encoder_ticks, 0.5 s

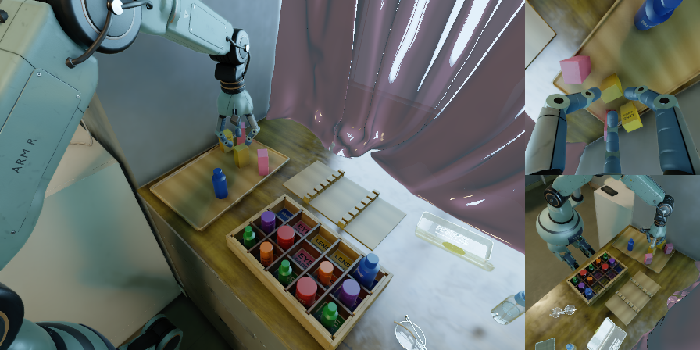R joints -14 36 75 -4 59 -88, 557 141 103, 0 -1 -100, -25 97 -1, 40, tips 0 -28 146, 24 14 146, -24 14 147. Torso joints 149. Base. Camera 102 -340 573, 55 48 -68, 64 -77 -3
1887,2453,2902,2004,2716,1042,40,0,-28,146,24,14,146,-24,14,147,149,0,0,2048

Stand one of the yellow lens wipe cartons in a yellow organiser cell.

1887,2459,2907,2005,2702,1042,40,0,-28,146,24,14,146,-24,13,147,149,0,0,2048
